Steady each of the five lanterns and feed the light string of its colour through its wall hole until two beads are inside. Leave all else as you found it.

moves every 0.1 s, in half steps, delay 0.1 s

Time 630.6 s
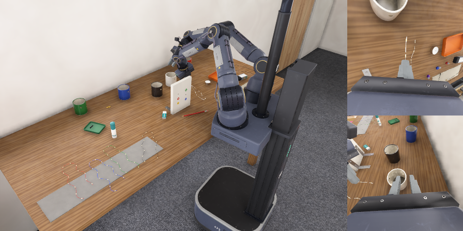C537 R496721680445564446430500571024e578651660 L526733643528593525579463549000e558631588

R499510496 L465518497
L482510501
hold
hold
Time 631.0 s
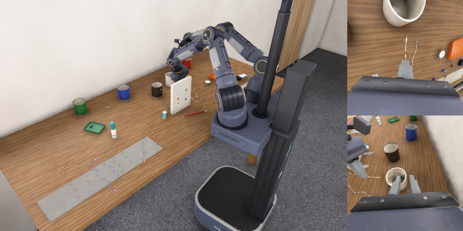C537 R496724680445564446430500571024e578653660 L518738642528593525579462549000e551635589

hold
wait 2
R491508487 L497500503
R480518475 L491500508
R473530468 L487502512
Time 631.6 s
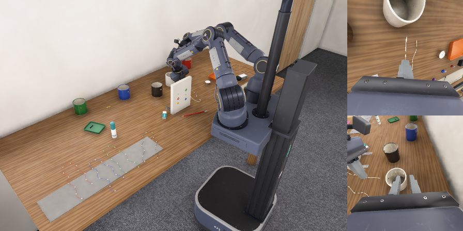C537 R496724679445564446430500571024e577653660 L518738643528593525579463549000e551635589

R475534469 L487504512
R483534478 L488504511
R492528488 L490502509
R499516496
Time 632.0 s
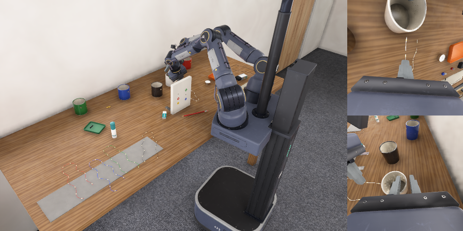C537 R490732673446564446430500571024e574657658 L515739646528593525579463549000e549638591

R500506497
L501498499
R500498497501500499482
hold
